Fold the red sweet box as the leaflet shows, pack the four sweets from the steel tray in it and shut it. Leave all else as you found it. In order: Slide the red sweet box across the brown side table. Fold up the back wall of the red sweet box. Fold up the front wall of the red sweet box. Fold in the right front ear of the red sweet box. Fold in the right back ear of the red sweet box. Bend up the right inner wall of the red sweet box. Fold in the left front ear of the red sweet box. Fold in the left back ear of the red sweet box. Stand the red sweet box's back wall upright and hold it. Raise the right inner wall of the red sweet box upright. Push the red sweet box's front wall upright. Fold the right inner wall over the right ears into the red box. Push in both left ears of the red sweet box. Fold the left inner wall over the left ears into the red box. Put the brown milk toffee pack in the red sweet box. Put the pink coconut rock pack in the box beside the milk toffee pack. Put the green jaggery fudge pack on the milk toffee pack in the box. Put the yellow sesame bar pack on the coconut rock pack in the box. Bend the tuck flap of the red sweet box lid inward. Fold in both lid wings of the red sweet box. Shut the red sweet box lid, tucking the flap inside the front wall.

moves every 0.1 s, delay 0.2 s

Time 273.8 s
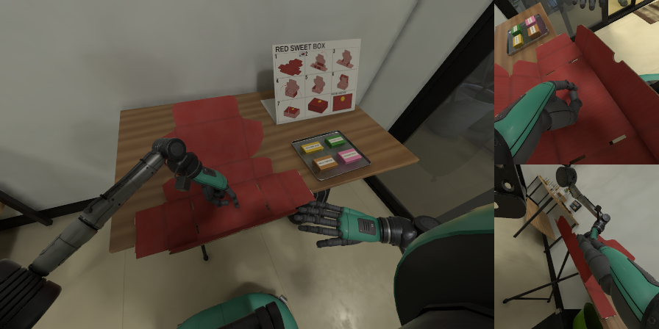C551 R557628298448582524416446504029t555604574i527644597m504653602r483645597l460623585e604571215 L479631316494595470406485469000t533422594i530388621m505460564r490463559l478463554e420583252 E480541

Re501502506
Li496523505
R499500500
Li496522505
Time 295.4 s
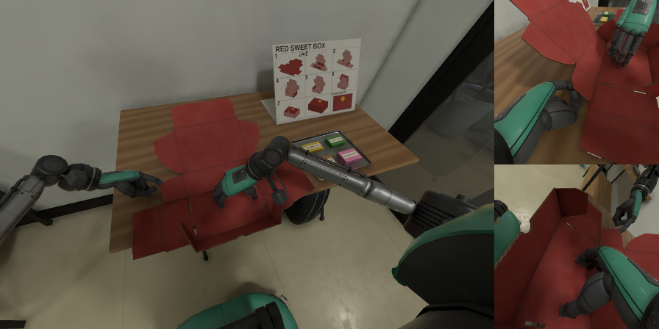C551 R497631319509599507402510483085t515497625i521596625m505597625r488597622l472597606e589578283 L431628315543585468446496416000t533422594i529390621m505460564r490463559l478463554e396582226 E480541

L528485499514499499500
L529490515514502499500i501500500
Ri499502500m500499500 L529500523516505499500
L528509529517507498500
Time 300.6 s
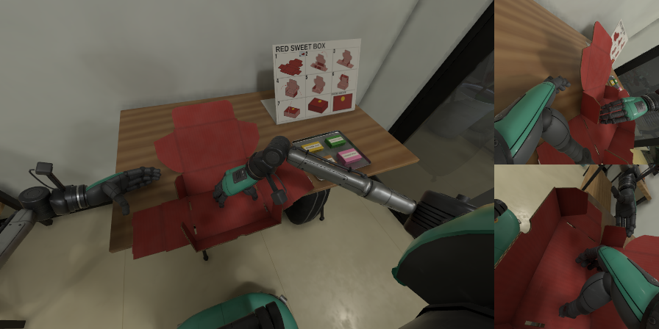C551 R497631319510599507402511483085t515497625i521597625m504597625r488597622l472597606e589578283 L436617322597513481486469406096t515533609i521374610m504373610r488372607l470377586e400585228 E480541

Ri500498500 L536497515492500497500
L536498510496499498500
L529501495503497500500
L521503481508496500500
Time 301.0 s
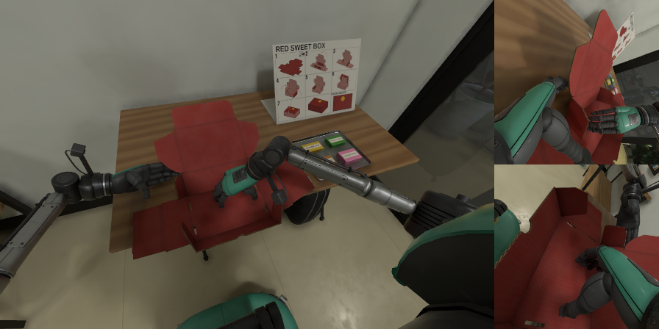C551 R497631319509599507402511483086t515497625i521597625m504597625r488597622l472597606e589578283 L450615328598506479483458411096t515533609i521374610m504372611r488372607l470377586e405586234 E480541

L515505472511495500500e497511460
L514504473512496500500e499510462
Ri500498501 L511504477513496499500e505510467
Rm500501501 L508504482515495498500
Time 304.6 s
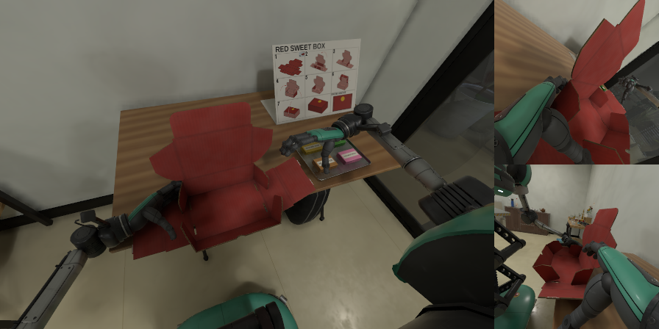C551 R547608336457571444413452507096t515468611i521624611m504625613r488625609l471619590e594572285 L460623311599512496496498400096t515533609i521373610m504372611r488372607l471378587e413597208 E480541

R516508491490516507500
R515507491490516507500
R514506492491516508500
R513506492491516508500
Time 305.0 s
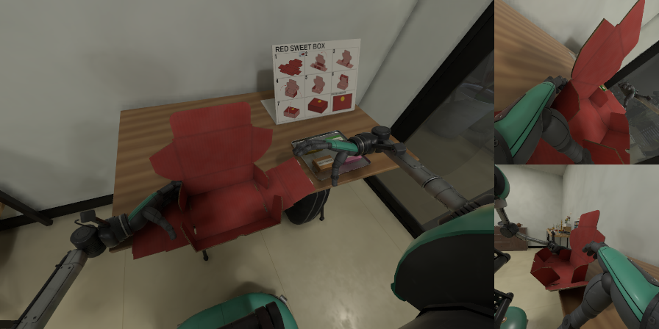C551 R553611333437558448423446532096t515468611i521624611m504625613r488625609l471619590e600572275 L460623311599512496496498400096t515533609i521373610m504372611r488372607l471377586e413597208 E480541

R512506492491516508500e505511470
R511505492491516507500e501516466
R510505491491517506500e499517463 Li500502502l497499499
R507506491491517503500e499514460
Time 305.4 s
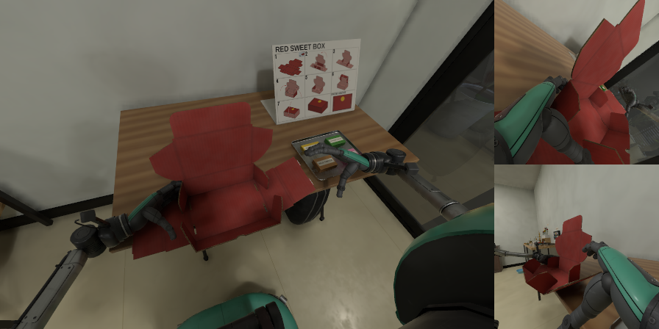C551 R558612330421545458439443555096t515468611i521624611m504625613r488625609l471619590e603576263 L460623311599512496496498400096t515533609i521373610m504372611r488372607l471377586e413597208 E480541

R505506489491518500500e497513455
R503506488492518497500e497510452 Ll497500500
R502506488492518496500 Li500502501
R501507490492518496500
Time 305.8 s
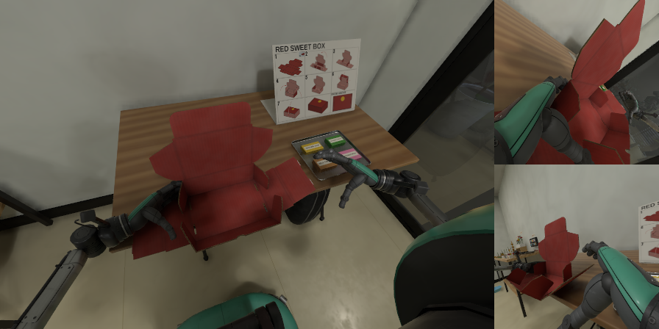C551 R560614326412540474456451575096t515468611i521624611m504625613r488625609l471619590e602581245 L460623311599512496496498400096t515533609i521373610m504372611r488372607l470376585e413597208 E480541

R501506491492518496500 Ll496500500
R500506491492518496500
R499506491492519496500
R496513487493515496500
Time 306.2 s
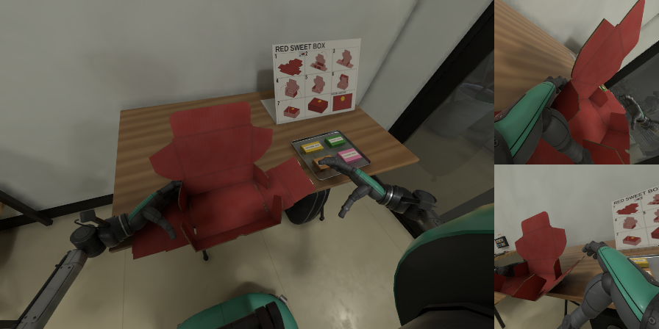C551 R561616322410543493474462589096t515468611i521624611m504625613r488625609l471619590e602580228 L460623311599512496496498400096t515533609i521373610m504372611r488372607l470377586e413597208 E480541

R492524480494509497500e492496473 Ll496500500
R484529478495504498500
R474523483
R467512490501499502500 Ll496500500
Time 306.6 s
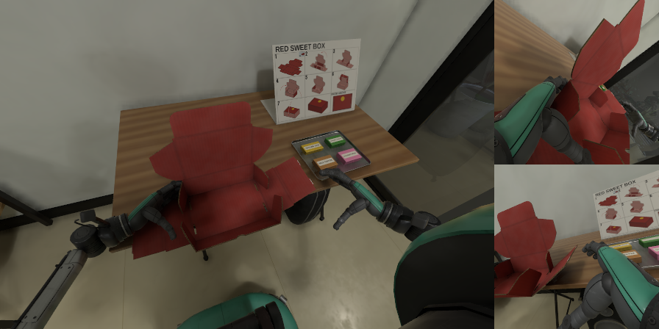C551 R558624315412547503487471595096t515468611i521624611m504625613r488625609l471619590e598578216 L460623311599512496496498400096t515533609i521373610m504372611r488372607l470378587e413597208 E480541

R466502495504498506500
R468494498507497510500
R469489501509497513500e481516503
R469486503509497513500e481516505
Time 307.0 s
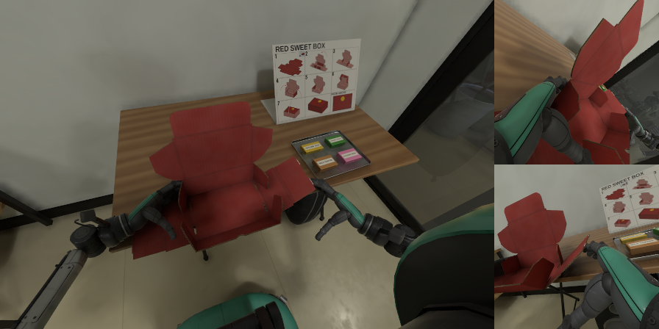C551 R545626312409540503488465593096t515468611i521624611m504625613r488625609l471619590e591584214 L460623311599512496496498400096t515533609i521373610m504372611r488372607l470378587e413597208 E480541

R469484503509498511500e481515504 Ll496500500
R470484501508499508500 Li500503501
R471484498506500505500 Ll496501500
R471488495504502504500 Ll496501501
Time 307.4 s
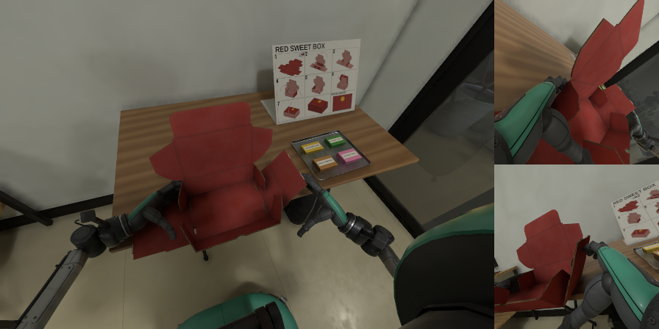C551 R532619313403525505492452587096t515468611i521624611m504625613r488625609l471619590e584589215 L460623311599512496496499400096t515533609i521373610m504372611r488372607l470378587e413597208 E480541

R471496492503503506500e483503489
R476501492502503506500i501500501e486502492 Ll496500500
R487502496i501500501e493501496 Ll496501501
Li500502502
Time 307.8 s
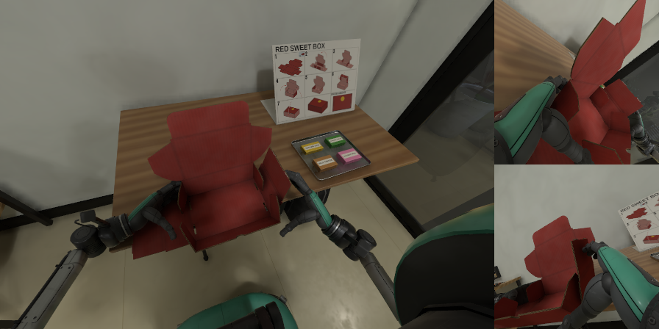C551 R521616310402517509499447585096t515468611i521625611m504625613r488625609l471619590e577591211 L460623311599512496496499400096t515533609i521374609m504372611r488372607l471380589e413597208 E480541

Ll496501501
hold
Rt500503502i500495504m500496503r500498502l501497503 Lt500499502i501500500m500503502r500502502l498500500
Rt500508505i500489507m500491506r500492506l501491508 Lt500496504i500499499m500505504r500504504l500500501
R499500502500501500500t500512508i500485510m500487509r500488509l501488510 Lr500504504
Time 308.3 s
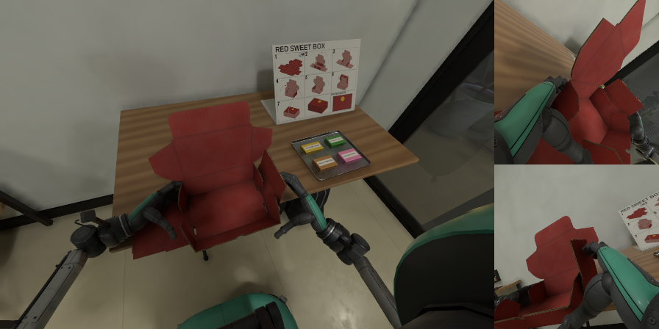C551 R521616310402517509499447585096t515469612i521625612m504625614r488625609l471619591e576591211 L460623311599512496496499400096t515533609i521373610m504373611r488372607l471382590e413597208 E480541

R499500502501501500500t500510506i500485509m500487508r500488508l500488509 Lt500498501i500502502m500500499r500505504l500501502
R499500502t500507504i500487507m500488506r500488507l500490507 Lt500490505i500508505m500502500r500503502
R499500502501501500500t500497499i500485505m499488504r500487504l500490506 Lt501479510i500513507m500505501
R499500502501501500500t500489493i500486503m499489502r500488502l500492504 L500508499496501495500t501473511i499516507m500507502
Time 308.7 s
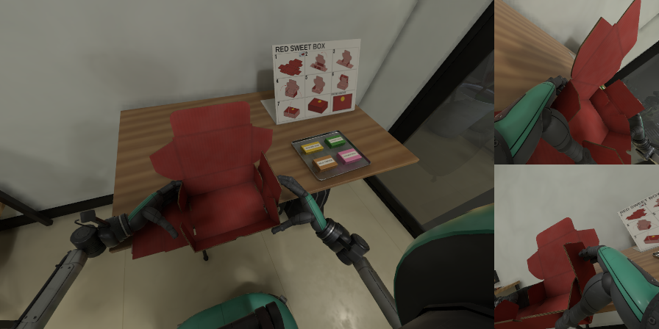C551 R521616310402516511500447585096t515480619i521610622m505610623r488611619l472605602e576591211 L460623311599512496497498400096t515528613i521374610m504376613r488378612l472381590e413597208 E480541

R500499502501501501500m500490501r500489501l500493504
R500500502501501501500i500493501m500495500l500498501 Lt500488503i499509504m500504502r500503502l500503503
R500500503501501501500i500495500m500495500r500494500l500498501 Lt499501500i500503502m500501502
R500500503501501500500t500501500i500499500m500501500 Lt499506498r500504503l500504504
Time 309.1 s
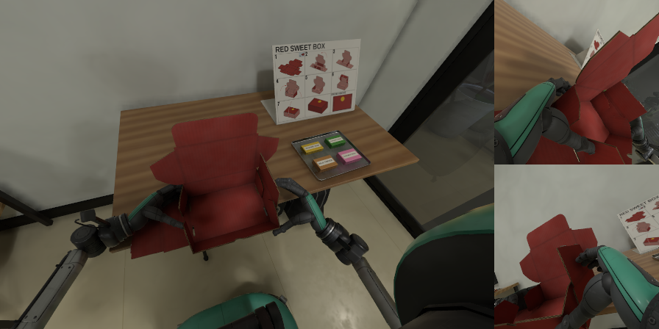C551 R521616311402515513502445584096t516469612i521597625m504597625r488598622l472596606e574592211 L460623311599512496497498400096t516502624i521386616m504383615r488379612l472382591e413597208 E480541

R500500503502501500500t500513507i500492501m500496500 Lt499510497i500500502m500500502r500504503l499505504
R499500503t500527511i500484501m500492500 Lt500510497r500504503l499505504
R499500504502501501500t501528511i500482501m500491500r500497500l500498501 Lt500509497i500500501m500501502r500504503l499504504
R498501504502501501500t500517506i500490500m500495500l500497501 Lt500507498i500501501m500501502r499504502l498504503
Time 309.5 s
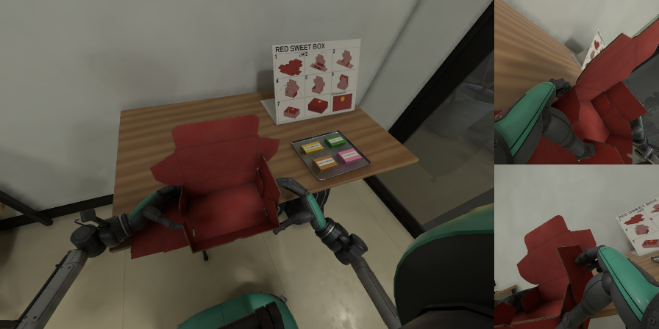C551 R521615312402514514504443582096t516478617i521590626m504593625r488594621l472595607e573593211 L460623311599512496497498400096t515511621i521385617m504383617r488384616l474387596e413597208 E480541

R498501503502502501500t500507501m500497499r500494500l501495502 Lt500515493i500493496m500495497r499492494l498495496
R498500503502502501500t499508502i500488498m500485499r500490500l501490502 Li500492495r500494495l497493494
Ri500489498r500486500l500486501 Lt499510495i500492495m500495497l497491492
Rt499506503i500491499r500483500l500483500 Lt500503497i500496497r500497498
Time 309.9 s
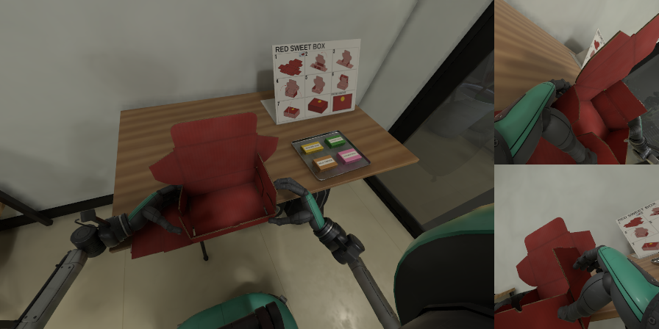C551 R521615313402512517507441580072t516495623i521579626m504585625r488588621l473590609e571594211 L460623311599512496496498400096t515525616i521379614m504380616r487380613l473386595e413597208 E480541

R499501501i500496500m500495500r500485500l500487499 Lt500501499l498495495
Li500501501l498495495
R499500501t499503500 L499501501500500500500i500503502l497495494
hold
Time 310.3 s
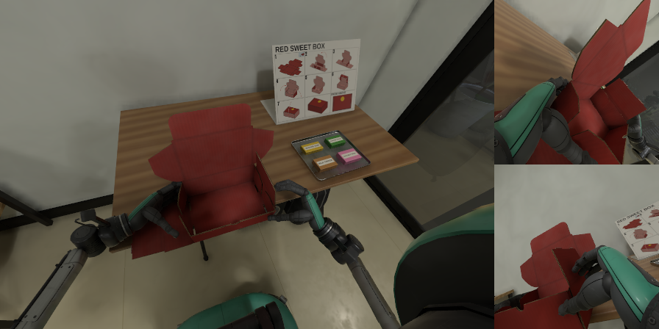C551 R521615313402512517507441580059t516498626i521572625m504573625r488569621l473572609e571594212 L460623311599512496496498400096t515528614i521375611m504377615r488377611l472381590e412597208 E480541

Rl500499500 Li500504502
Rt500503500i500497499m500499500 Ll499499498
Rr500499500l500498500 Li500503502
R499501501t500502500 L501502499498501497500i500503502
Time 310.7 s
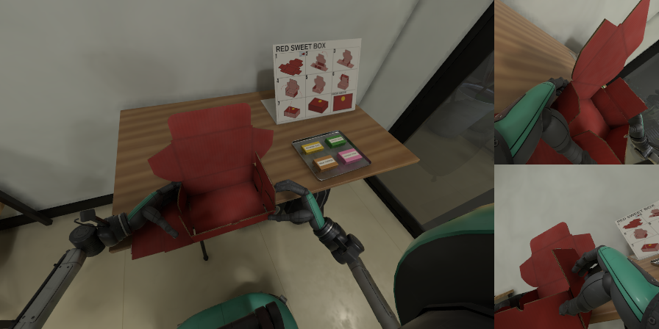C551 R521615313402512517507441580057t515499626i521571625m504572625r488568621l473570609e571594211 L460623311599514496496498400096t515529613i521377613m504377615r487377611l471380589e413597207 E480541

R498501502502501501500t499500500i500499500 L500506497497501494500
R496502502504502502500t499499500 L500509496496501493500l499499498
R496502503505502502500t499499500i500500501 L501510496496501494500i500504502
R496501503t499499500m500501501
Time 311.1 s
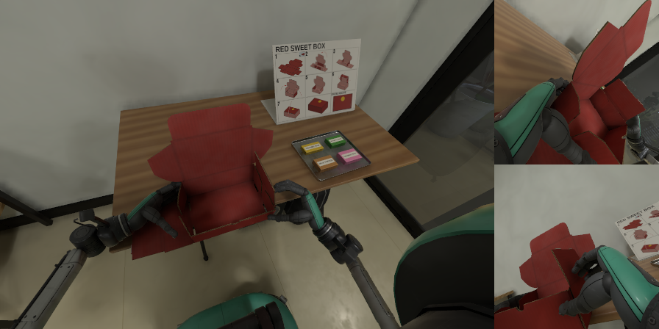C551 R520615313402510519509439579057t516498625i521570625m504571625r488567621l473569609e569595212 L459623311599510496496498400096t515528614i521377613m504377615r487377611l471380589e413597208 E480541

R495500504503500497500i500501500 Li501504502
R494500504502499492500t499500500
R492499504501498486500
R490499503500497482500e525492501 Ll498499497
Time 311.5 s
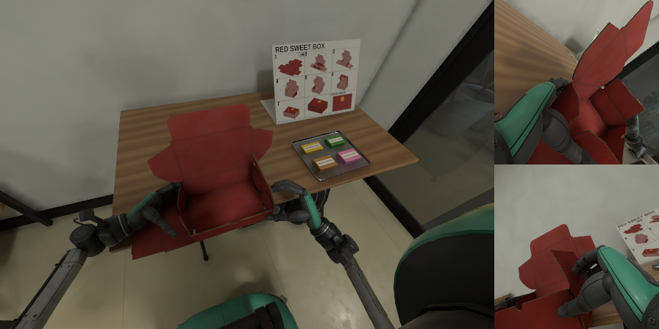C551 R520616314403512520507435576062t517495625i521570625m504572626r488567621l473569609e568595213 L459623311599511496496498400096t515528614i521377613m504377615r487377611l471380590e413597208 E480541

R489499503499496480500e534488504 Li500505503l498498497
R489499503498495479500 Ll498498497
R488499502497495479500t498502500 Ll498498496
R488500501498496482500 Ll498498496
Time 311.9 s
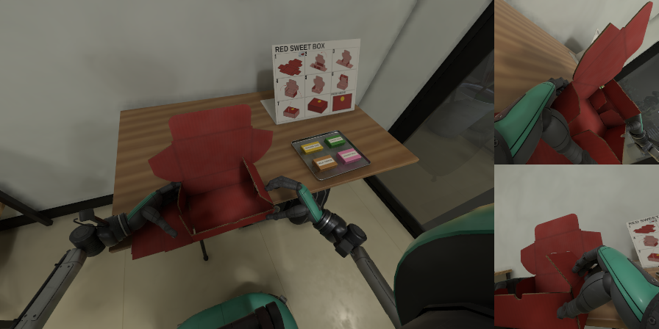C551 R517616315408537514487437577063t517494625i521571625m504572625r488567621l473569609e580591214 L459623311599511496496498400096t515528614i521377613m504377615r487377611l471380590e412597208 E480541

R490502500498497489500 Li501506503l498497496
hold
R494504500 Ll497497496
hold
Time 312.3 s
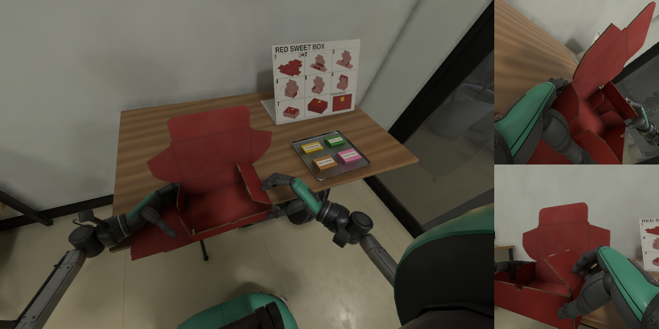C551 R516616315415551511475441577062t516494624i521571625m504572624r488567621l473569609e589587217 L459623311599511496496498400096t515528614i521378614m504377615r487377611l471379589e412597208 E480541

Ll497497496
Re495504500
Re485508496 Li500506503
Re477512494 Ll497498496
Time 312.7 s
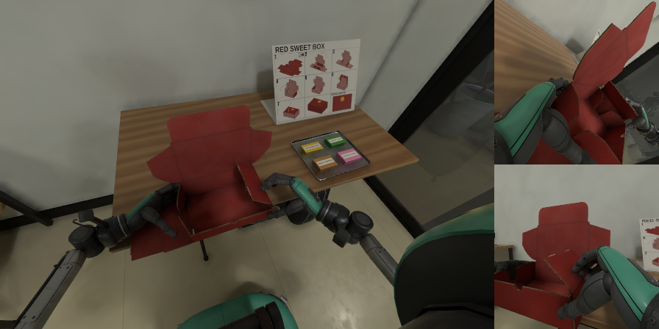C551 R516615315415551511475441577062t516494624i521571625m504572624r488567621l473569609e588587216 L459623311599511496497498400096t515528614i521378614m504377615r487377611l471379588e412597208 E480541

Re473512493 Ll497498496
Re477510496 Ll497498496
R494505500 Ll497498496
Ll497498496
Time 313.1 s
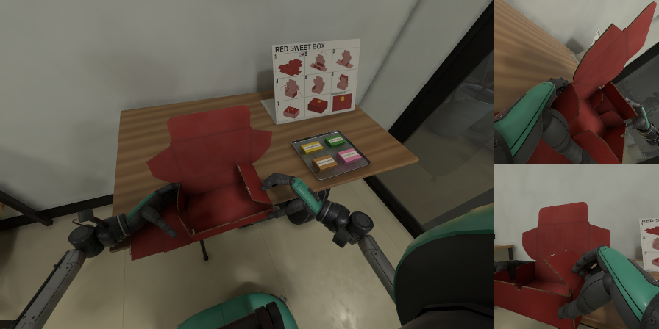C551 R516615315415551512475441577062t516494624i521571625m504572624r488567621l473569609e578591213 L459623311599511496497498400096t515528614i521378614m504377615r487377611l471379588e412597208 E480541

Ll497498496
Ll497498496
Ll497498496
R494504500 Ll497498496
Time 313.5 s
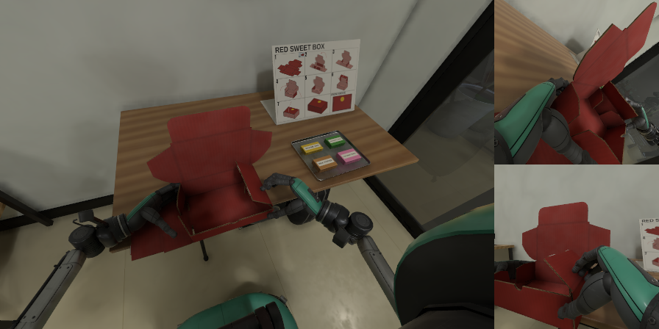C551 R516616315415551512475441577062t516494624i521571625m504572624r488567621l473569609e577592213 L459623311599511496497498400096t515528614i521378614m504377615r487377611l471379588e412597208 E480541

R491501499i500506501m500507502r499507502l500505501 Ll497498496
R487497498499498498500i500518501m500516502r500517502l499520500 Ll497498496
R486497498502495493500i500525500m500522501r500523501l500525498 Ll497498496
R488498500505492488500i500521499m501518501r500519500l500523496 Ll497498496
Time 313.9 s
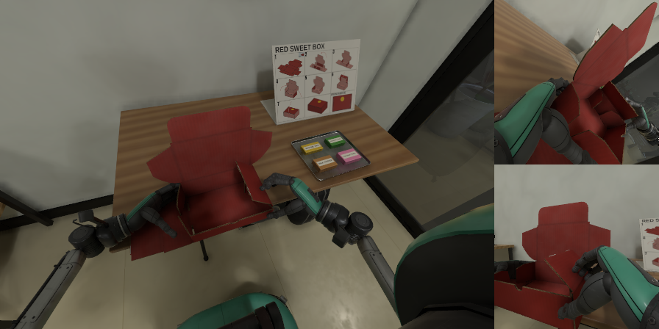C551 R515615315415552511474442577069t515494624i521577626m504578624r487574623l472575610e577591213 L459623311599511496497498400096t515528614i521378614m504377615r487377611l471379588e412597208 E480541

R490499501507489485500t500503500i500511499m501517499r500516498 Ll497498496
R491499501507489484500m501512500l500505498 Ll497498496
R492501501506489484500t500505501r500506499 Li500504502l497498496
R492501501505489484500t499505501m500500501 Ll497498496
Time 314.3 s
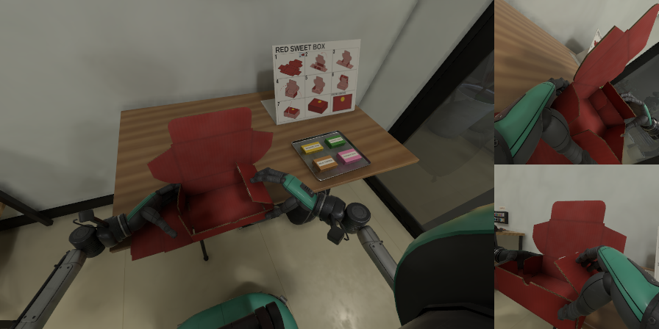C551 R512615314425566506454442567091t516493624i520598625m504601625r488596622l472597606e585590219 L459623311599511496496498400096t515528614i521379614m504377615r487377611l471379588e413597208 E480541

R491503501503489484500m500495500
R490504500501489483500t497505501i501499501
R493506498501489484500t498506501i501497501m500499500r500496500l500497501
R498507496502489485500t499510502i500495501m500499501 Li500503502l496498496
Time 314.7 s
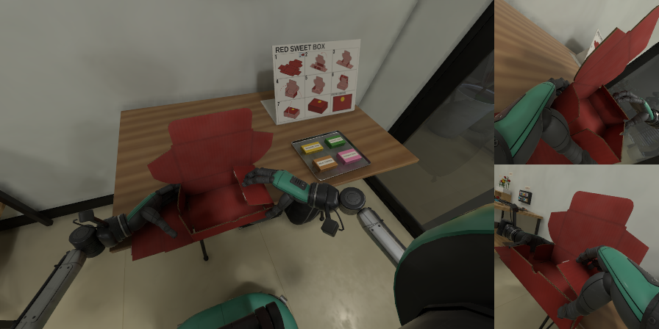C551 R509616313441581500433452556090t517495624i521598625m504601625r488599622l472598606e594588230 L459623311599511496496498400096t515528614i521379614m504377615r487377611l471378587e413597208 E480541

R504508494506488488500 Ll496498496
R510508494509486490500 Ll496498497
R512508497509484493500t498503500 Li500503501
R510506502508483496500r500501500l500503499
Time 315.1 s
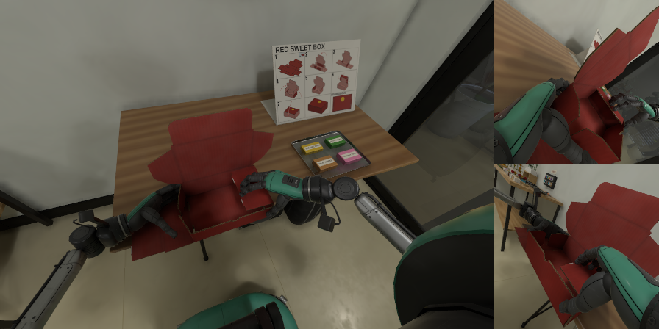C551 R511619311457590498417461540078t517504626i521593626m504600626r487597621l472595607e600584236 L459623311599511496496498400096t515528614i521379615m504377615r487377611l471378587e413597208 E480541

R508505507507482498500t499501500 Li500502501l496499497
R506504510507482499500i500498500r500497500l500499501 Li500502501l496499497
R504504513506481500500t500499500i500498500 Ll496499497
R503504515505481501500t500491499i500503500m500497500r500501500l500501500 Li500501501l496498497
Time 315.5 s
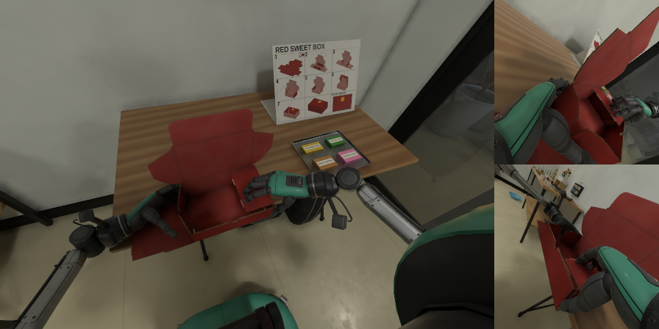C551 R515621312461592499409461514078t515505626i521595626m504601626r487598621l472598606e601583244 L459623311599511496496498400096t515528614i521379614m504377615r487377611l471378588e413597208 E480541

R502504518504481502500t500491498i500504499 Ll496498497
R501504519503481501500 Ll496498497
R499503520502481500500t500497499 Li500501500l496498497
R499503519500482500500 Ll496499497
